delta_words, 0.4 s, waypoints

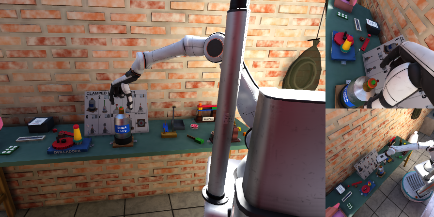R -237 338 1025, -5 100 4, -89 -6 45, 72, tips 22 1 179, 22 127 178, 9 61 106, -14 57 94, -31 56 84. Base. Camera 586, 0 33 94, 100 -1 0

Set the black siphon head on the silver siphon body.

R right 1 up 81 near 1 tipaway 0 close 18t500510498i500480500m500500500l500500500
